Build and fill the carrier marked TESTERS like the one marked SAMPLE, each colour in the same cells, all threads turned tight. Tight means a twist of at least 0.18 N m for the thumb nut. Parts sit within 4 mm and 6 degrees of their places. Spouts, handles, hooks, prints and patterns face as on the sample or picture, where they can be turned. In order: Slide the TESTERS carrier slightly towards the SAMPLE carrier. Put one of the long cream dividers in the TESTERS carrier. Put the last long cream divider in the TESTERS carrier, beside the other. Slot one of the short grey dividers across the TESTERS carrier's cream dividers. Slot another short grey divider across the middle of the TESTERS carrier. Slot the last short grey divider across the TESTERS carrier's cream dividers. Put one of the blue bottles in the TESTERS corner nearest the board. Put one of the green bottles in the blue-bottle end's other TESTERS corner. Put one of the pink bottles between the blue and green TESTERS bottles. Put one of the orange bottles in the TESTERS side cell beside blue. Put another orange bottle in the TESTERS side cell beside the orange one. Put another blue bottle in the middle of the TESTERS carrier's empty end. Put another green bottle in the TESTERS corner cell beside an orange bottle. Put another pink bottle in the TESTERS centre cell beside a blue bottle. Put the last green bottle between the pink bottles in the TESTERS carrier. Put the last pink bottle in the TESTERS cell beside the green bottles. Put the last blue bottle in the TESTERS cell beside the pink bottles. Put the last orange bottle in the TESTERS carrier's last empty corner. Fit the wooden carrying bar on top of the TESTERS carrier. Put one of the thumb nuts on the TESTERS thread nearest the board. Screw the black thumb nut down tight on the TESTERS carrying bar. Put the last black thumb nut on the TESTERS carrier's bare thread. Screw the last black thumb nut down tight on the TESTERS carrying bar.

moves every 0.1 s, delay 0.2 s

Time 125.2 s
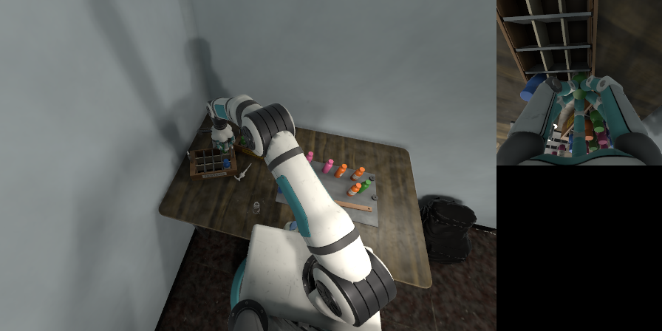C559 R470704403500600500574500567018t500484647i516495646m510515647r490514646l484495647e512587326

Rt500503498i496502498m497496497r503496497l505502497
Rt500499500i501500500m500501500r499500500l499500500
hold
Rt500499500m500501500r500501500
Ri501500500r500501500l499500500
Rt500497500i503499500m502502500r499502500l497499500
Rt500496499i504499499m502503499r498503499l497499499
Rt500497500i503499500
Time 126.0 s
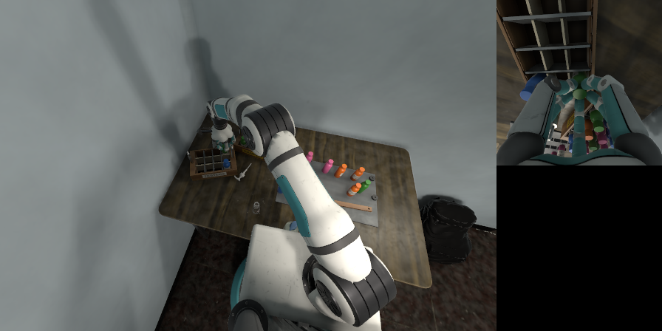C559 R470704403500600500574500567023t500482647i518494646m511517647r489516647l482495647e512587326

Ri501500500m501500500r499501500
R500496498m500499500r500499500
R501485498
R502472499500499500500
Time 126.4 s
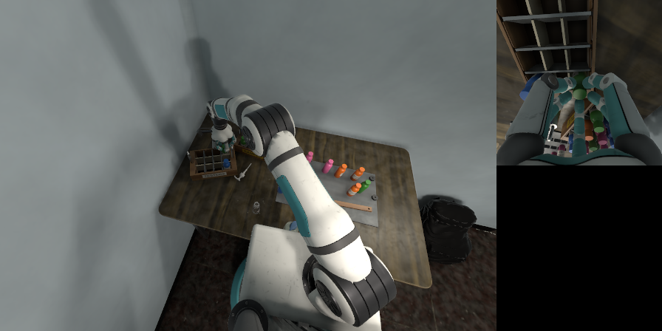C559 R470703403500600500574500567029t500478647i521493646m513518647r487518646l480494646e512587326

R509460498500495500500
R517456497500490500500
R526461496500486500500
R534472495500483500500
